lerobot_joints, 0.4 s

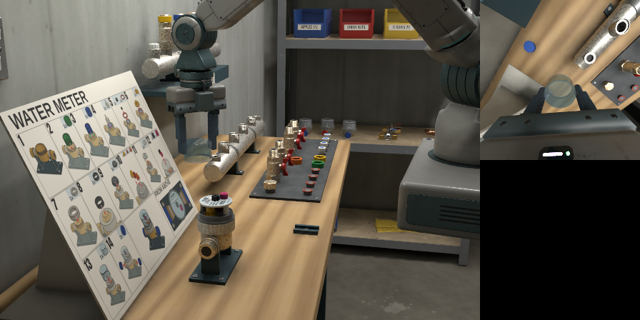R joints -46 42 -38 94 30 54 34, 573 194 115, 0 0 -100, -58 -81 0, 57. Torso joints 508. Camera 54 1193 401, 38 -89 -27, -92 -39 -1
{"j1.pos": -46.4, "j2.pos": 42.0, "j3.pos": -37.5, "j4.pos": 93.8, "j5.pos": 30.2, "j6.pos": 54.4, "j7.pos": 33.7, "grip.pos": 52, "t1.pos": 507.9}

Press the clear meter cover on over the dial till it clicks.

{"j1.pos": -59.5, "j2.pos": 36.5, "j3.pos": -38.8, "j4.pos": 98.3, "j5.pos": 27.1, "j6.pos": 55.0, "j7.pos": 46.0, "grip.pos": 36, "t1.pos": 508.0}
